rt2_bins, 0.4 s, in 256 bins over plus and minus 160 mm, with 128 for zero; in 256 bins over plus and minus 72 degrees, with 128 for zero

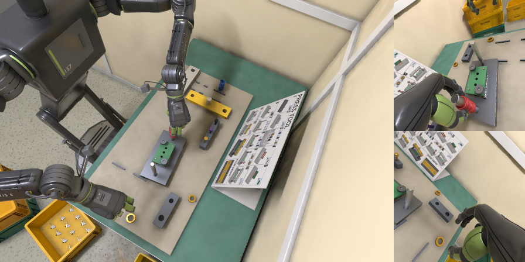R 479 -331 182, 0 0 -100, 98 20 0, 48, tips 15 15 124, 24 79 126, 6 79 125, -10 40 66, -21 39 59. L 479 8 123, -6 -5 -100, -70 71 0, 22, tips 15 -27 125, 24 -66 125, 6 -63 125, -10 -43 56, -22 -41 51. Base. Camera 719 -380 972, -16 44 -88, 89 46 7

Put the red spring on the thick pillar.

0 128 128 128 128 128 128 127 128 128 128 128 128 128 128 128 128 128 128 128 128 128 128 128 128 107 128 128 128 234 128 128 128 128 128 128 128 128 128 128 128 128 128 128 128 128 128 128
